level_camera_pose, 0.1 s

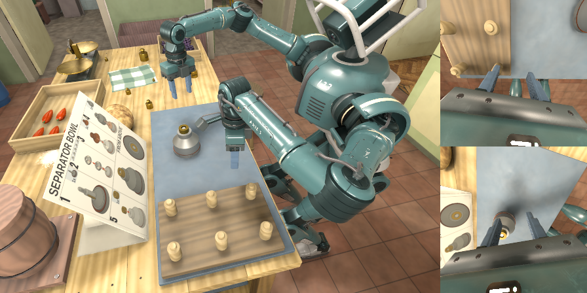R -153 481 792, 0 100 0, 77 0 64, 52. L 25 514 495, 0 100 -2, 0 2 100, 57. Base. Camera 676, -2 69 72, 100 3 0
R462620448500600500577500564052 L506629374500600498500502600057 B500500500

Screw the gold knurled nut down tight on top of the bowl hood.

done
